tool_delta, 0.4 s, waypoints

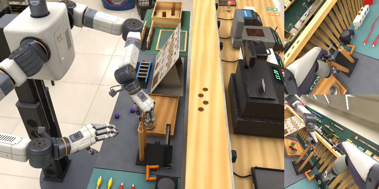R -158 775 685, 55 77 34, 66 -64 40, 96, tips 15 -12 123, 21 106 124, 4 106 125, -13 107 122, -28 104 102. L -13 897 906, 0 100 0, -78 0 63, 14, tips 15 -34 123, 24 -63 125, 6 -62 125, -10 -40 62, -21 -39 57. Camera 1887, -1 64 77, 100 2 0

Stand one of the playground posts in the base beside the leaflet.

R500500500t500500500 L456510460500500495486t502484495i498510497m500508497r500500496l500500496
